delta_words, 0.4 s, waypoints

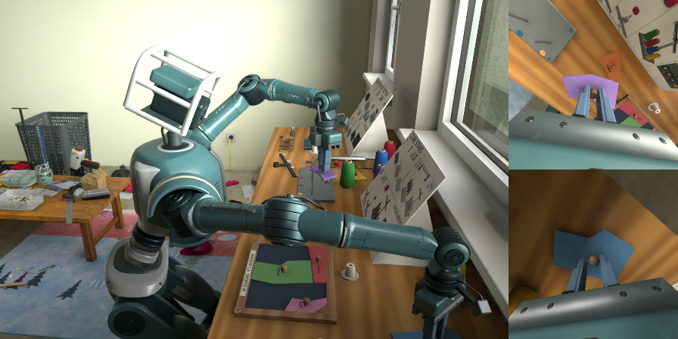R 350 643 678, 0 100 0, -78 0 -62, 25. L 209 494 1247, 0 100 0, 41 0 -91, 13. Base. Camera 676, -1 37 93, 100 2 0

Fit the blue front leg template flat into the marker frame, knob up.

R down 13 away 1 tipaway 0 L right 0 close 13 B500500500
